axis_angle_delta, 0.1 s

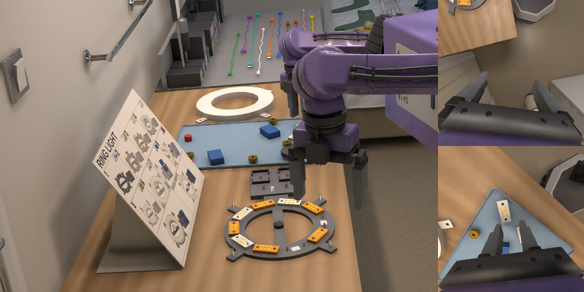R 211 -535 54, 0 1 -100, -45 89 1, 36. L 472 328 281, 0 0 -100, -72 69 0, 94. Base. Camera 855 1316 868, -19 -89 -41, -96 26 -12

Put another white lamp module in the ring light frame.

right position: -1.4 -2.0 -0.5; rotation: -0.30 0.31 -0.90 0.8
left position: 0.0 0.0 0.0
base: 0.0 0.0 0.0
